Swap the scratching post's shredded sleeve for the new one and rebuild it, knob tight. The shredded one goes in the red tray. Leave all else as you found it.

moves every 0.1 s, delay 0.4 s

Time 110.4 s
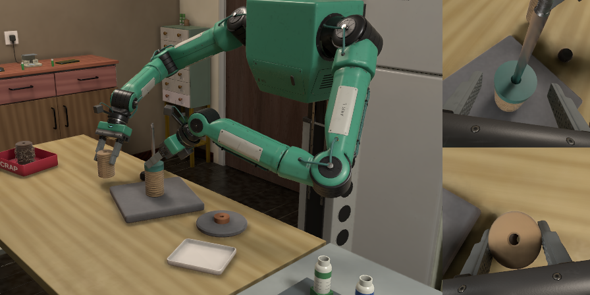C518 R404641651473583451412500548053e446580765 L455628613433565537548500588082e573615548

R523453482500491500500 L542514469498493493500
R523453482500491500500 L542516470497493493500
R523453482500491500500 L543518470497492493500
R523454482500491500500 L541520470498492494497
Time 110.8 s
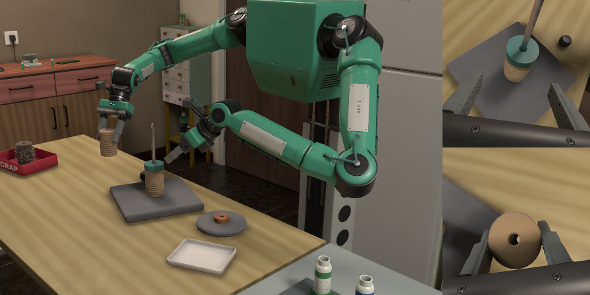C518 R410621646478583449408500540053e443574764 L472625601434569531542499591081e589612541

R523454481500491500500 L541522470498493494500e542479490
R526458479500491500500 L539521472498494494497
R531464476500493500500 L536520474498494494500
R536474472500495500500e486496463 L530518479498494495497
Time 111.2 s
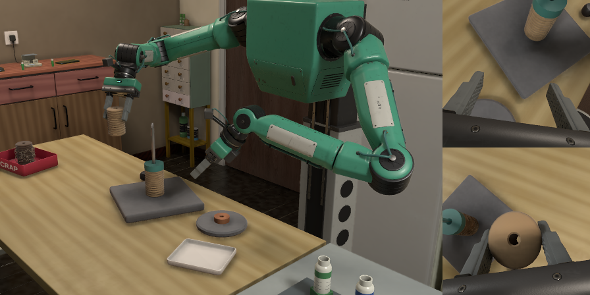C518 R420601638485583447404500528053e438570758 L490633588439576521531499595076e608606537

R539486469500497500500 L522513486498496497500
R539496469 L513507492499498498497
R537503470
R527508478 L501500500
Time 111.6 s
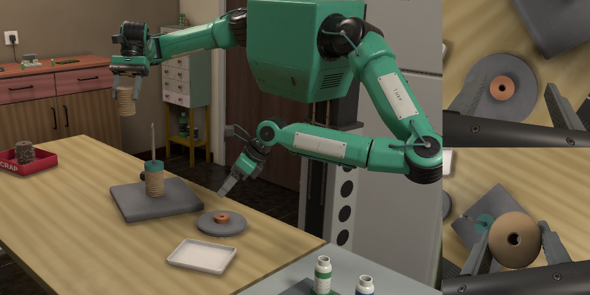C518 R432585629491583446401500517053e432568744 L505642576444582513522499598070e624597534

R516513488
R507511497
R502505501
hold
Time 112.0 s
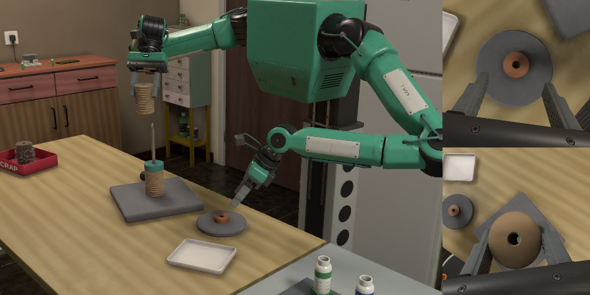C518 R447584615492583446401500515053e430571728 L510645573446583511519500598067e627595534

R500500501
hold
hold
hold
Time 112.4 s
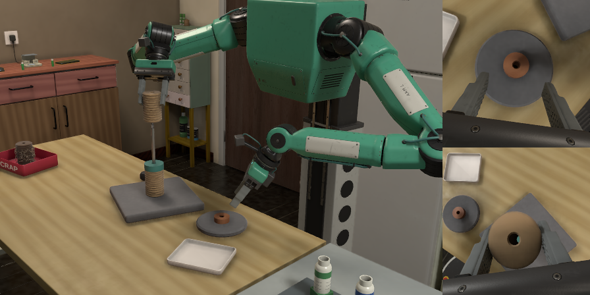C518 R450588613492583445401500515053e430573727 L510645573446583511519500598067e627595534

R500499502 L500499502
hold
R500499502 L500499501
hold
hold
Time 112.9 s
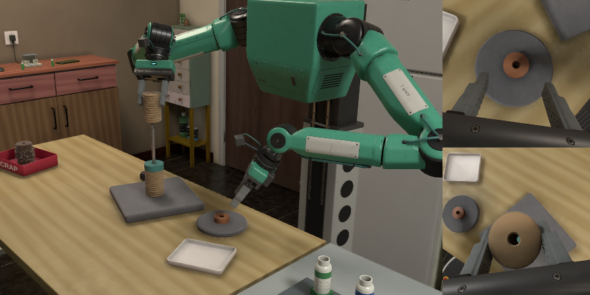C518 R450588613492583445401500515053e430573727 L510645573446583511519500598067e626595534

hold
R500501501
R500503501
R501504501
R501504501
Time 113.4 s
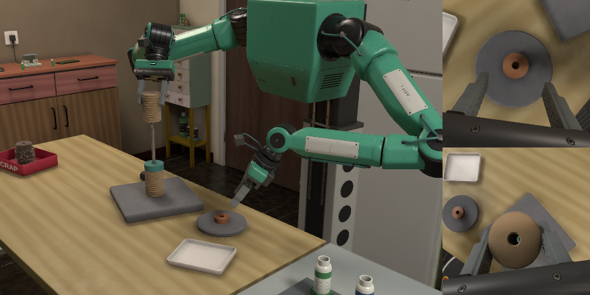C518 R449588613492583445401500515053e430573728 L510645573446583511519500598067e626595534

R501504501
R501504501
R501504501
R500504501
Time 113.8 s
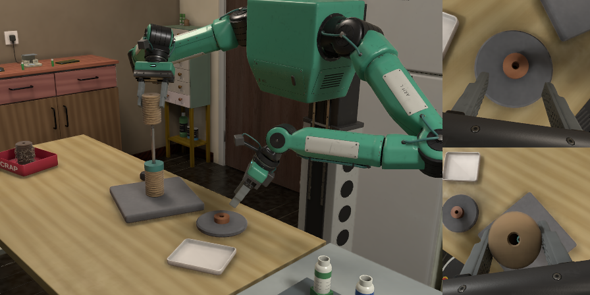C518 R449590613492583445401500515053e431574728 L510645573446583511519500598067e626595534

hold
R501500501
hold
hold
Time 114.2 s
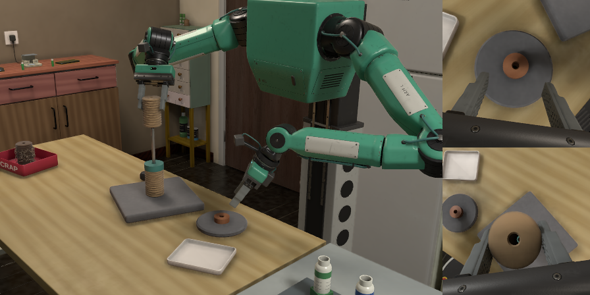C518 R449592613492583445401500515053e431575729 L510645573446583511519500598067e626595534

R501503501
R501507501
R500509501
R500512501
R501522501
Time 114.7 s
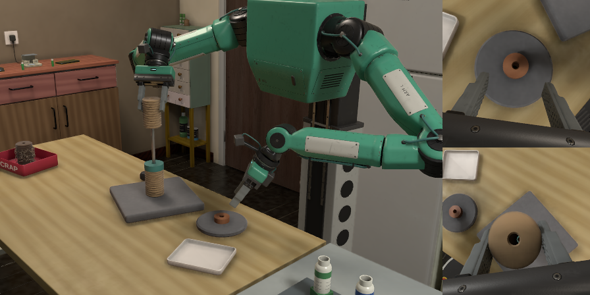C518 R449593613492583445401500515053e431575729 L510645573446583511519500598067e626595534

R501532501
R501539501
R501541501
R501535501e507512506
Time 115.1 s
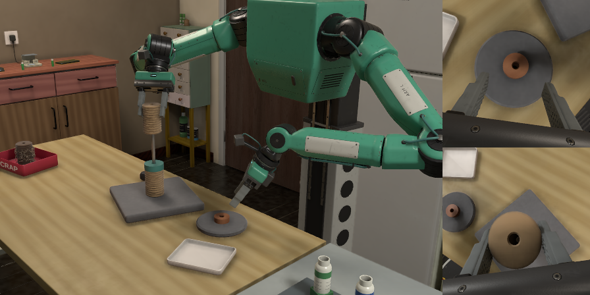C518 R449599613492583446401500515053e433578730 L510645573446583511519500598067e626595534

R501527502
R501517502
R501510501
hold
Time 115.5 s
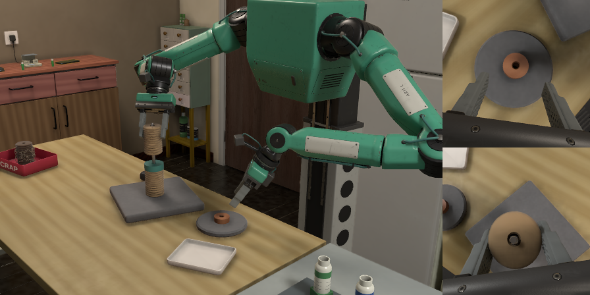C518 R449616613492583446401500515053e436585733 L510645573446583511519500598067e626595534

hold
hold
R500499501500500500497
hold
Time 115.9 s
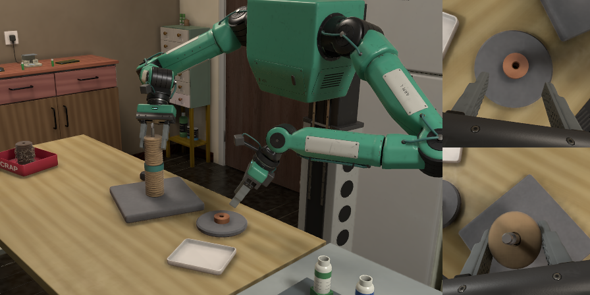C518 R449621614492583445401500515053e437587734 L510645574446583511519500598067e626595534

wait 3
R501499500500500500528 L497504501500500500497
L494510502500500500494
L490516503
L487521504500500500493
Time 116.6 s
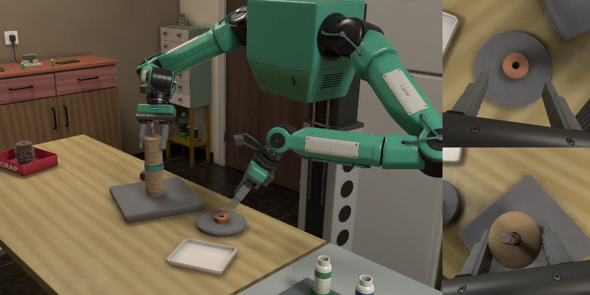C518 R449621614492583445401500515053e437587734 L510645573446583511519500598067e626595534

L486521504
L487519503
L490515502
L493511502
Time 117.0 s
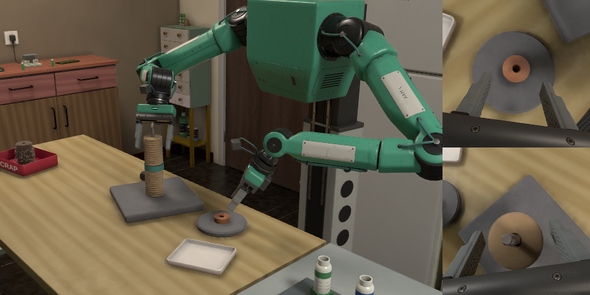C518 R449621613492583445401500515081e437587734 L506650574446583511519499598054e623601536

L496506502
hold
hold
L501499501500500500494
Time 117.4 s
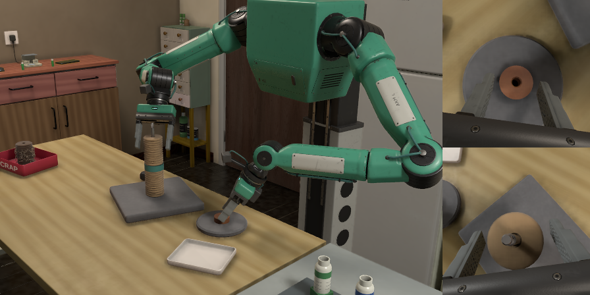C518 R449621613492583445401500515081e437587734 L501658575446583511519499598054e618606539

hold
L501499500500500500494
hold
L501499500499500500494
